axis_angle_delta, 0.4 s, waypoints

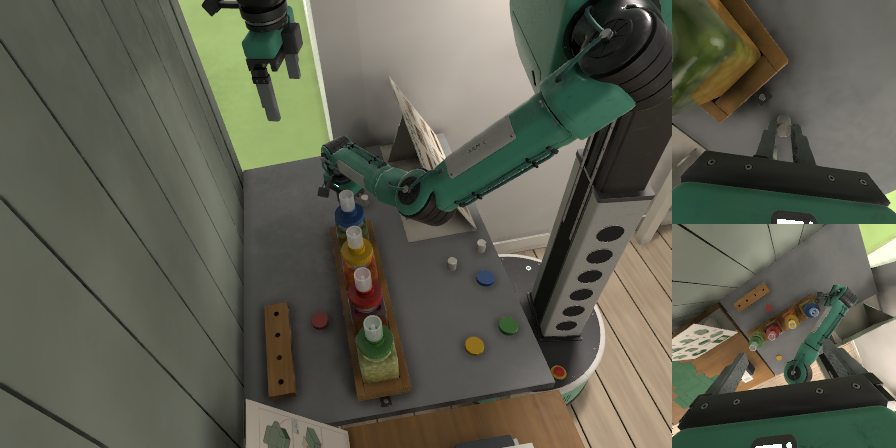R 594 186 613, 0 0 -100, -20 -98 0, 110. L 553 -73 38, 0 1 -100, 75 -66 0, 22. Base. Camera 430 874 1062, 11 -65 -75, -99 -2 -13

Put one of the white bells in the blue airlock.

right position: 0.0 0.1 0.0
left position: 0.0 0.0 4.6; rotation: 0.25 -0.97 0.06 0.1; gripper: 1.5
base: -0.1 0.0 0.0
